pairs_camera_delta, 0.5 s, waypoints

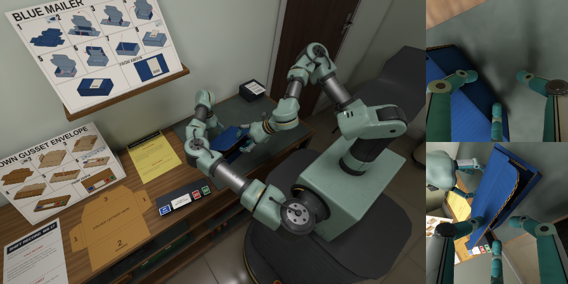R 133 0 893, -50 36 79, 61 79 2, 48, tips 0 -32 147, 27 16 146, -27 16 147. L -11 -31 1073, 10 66 75, -69 -50 53, 74, tips 0 45 146, 39 -22 146, -39 -22 146. Base. Camera 862, -6 -63 -77

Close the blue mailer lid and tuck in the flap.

R: position x=+20 y=+50 z=+29 rotation rx=-7.5 ry=+8.4 rz=-4.3 grip=-36 thumb thumb_x=+0 thumb_y=+16 thumb_z=-5 index index_x=-19 index_y=-11 index_z=-7 middle middle_x=+19 middle_y=-11 middle_z=-7 | L: position x=+1 y=+1 z=+0 rotation rx=+0.0 ry=+0.4 rz=+0.3 grip=+1 thumb thumb_x=+0 thumb_y=+0 thumb_z=+0 index index_x=+1 index_y=+0 index_z=+0 middle middle_x=+1 middle_y=-2 middle_z=+0 | base forward=+0 left=+0 turn_left=+0.0
